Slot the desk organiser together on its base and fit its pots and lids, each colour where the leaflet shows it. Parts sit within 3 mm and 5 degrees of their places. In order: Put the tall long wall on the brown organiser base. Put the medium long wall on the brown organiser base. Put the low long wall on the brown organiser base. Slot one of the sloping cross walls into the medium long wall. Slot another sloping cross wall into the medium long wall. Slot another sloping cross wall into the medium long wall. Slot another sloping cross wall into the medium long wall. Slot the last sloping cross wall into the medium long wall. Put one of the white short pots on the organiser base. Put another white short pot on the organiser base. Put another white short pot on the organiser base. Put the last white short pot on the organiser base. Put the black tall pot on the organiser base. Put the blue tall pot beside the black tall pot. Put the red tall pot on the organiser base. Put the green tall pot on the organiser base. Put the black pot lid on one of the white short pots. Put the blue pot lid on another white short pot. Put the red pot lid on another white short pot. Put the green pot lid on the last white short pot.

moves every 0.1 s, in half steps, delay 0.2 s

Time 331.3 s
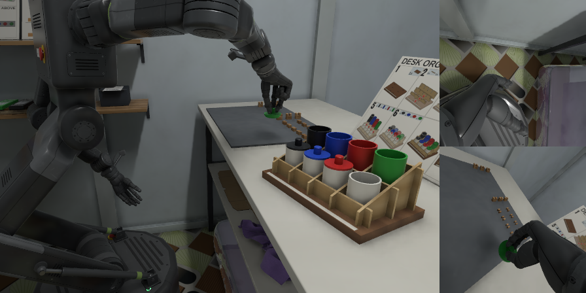C520 R541552482503600503574496567007t515533624i524554626m506557625r490542556l478542551e496488395 L405670555581548468522423440096t515512623i521394624m504394625r487393622l472396602e337568520

R523480395498540501500
R522478398498540501500
R523478395498540501500
R525478395498538501500e449528468
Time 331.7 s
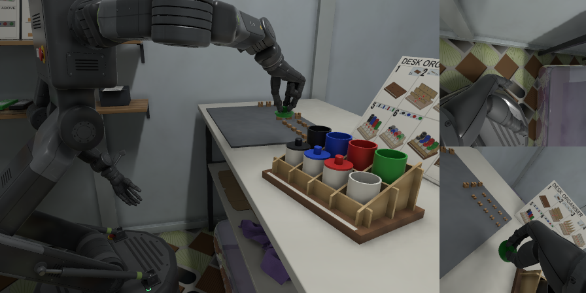C520 R546548460503600502589496544007t515533624i524554626m506557625r490542556l478542551e484492382 L405670555581548468522423440096t515512623i521394624m504394625r487393622l472396602e337568520

R525478395500538500500
R523478395500538500500
R523478395498540501500
R524478397498540501500
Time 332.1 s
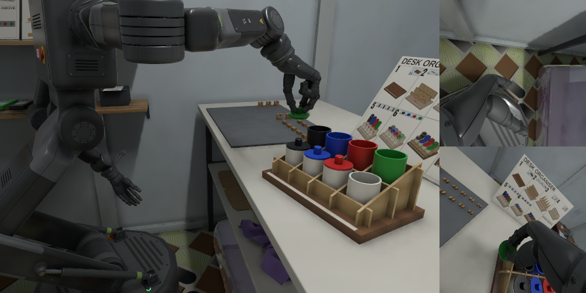C520 R551543438504600501598496518007t515533624i524554626m506557625r490542556l478542551e474497375 L405670555581548468522423440096t515512623i521394624m504394625r487393622l472396602e337568520

R525478395497540499500e475516489
R525478395497538499500e482516493
R523478395498538501500e484514494
R522476394498540501500
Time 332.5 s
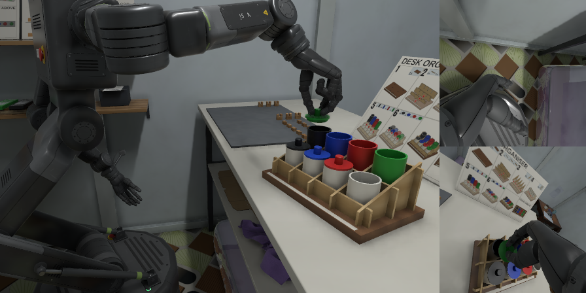C520 R555539416504600500599496490007t515533624i524554626m506557625r490542556l478542551e467500371 L405670555581548468522423440096t515512623i521394624m504394625r487393622l472396602e337568520

R523478395500540500500
R524478397499538498500
R524482397497538499500
R521506405498536501500
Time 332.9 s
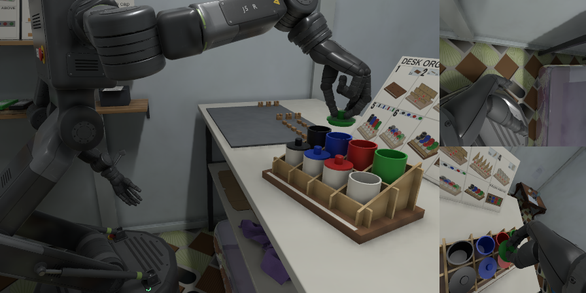C520 R560535393503600499593497463007t515533624i524554626m506557625r490542556l478542551e465501370 L405670555581548468522423440096t515512623i521394624m504394625r487393622l472396602e337568520

R519532419498530501500e506502504
R513558450497518499500
R506564484
R500546500
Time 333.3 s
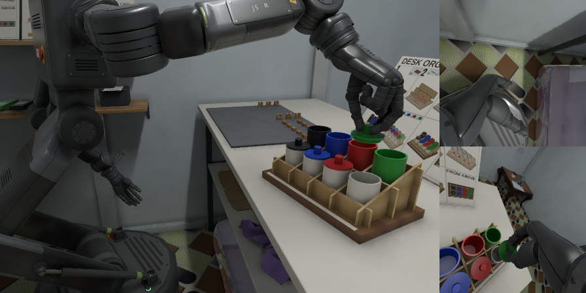C520 R564538374502600498582497443007t515533624i524554626m506557625r490542556l478542551e466500371 L405670555581548468522423440096t515512623i521394624m504394625r487393622l472396602e337568520

hold
R500498504500500500500t500513496m500495498r500501500
hold
hold
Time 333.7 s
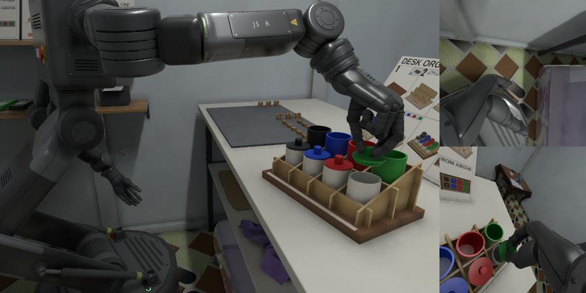C520 R564546373503600497581496442007t515533624i524554626m506557625r490542556l478542551e466501371 L405670555581548468522423440096t515512623i521394624m504394625r487393622l472396602e337568520

R502512504
R500528504
R499532503
R499528503
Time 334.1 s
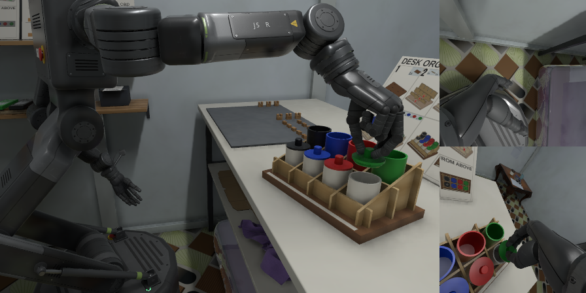C520 R564548373503600498581497442007t515534624i524555626m507557625r490543556l478542551e466501371 L405670555581548468522423440096t515512623i521394624m504394625r487393622l472396602e337568520

R501522502
R501518502
R501514502
R499512503
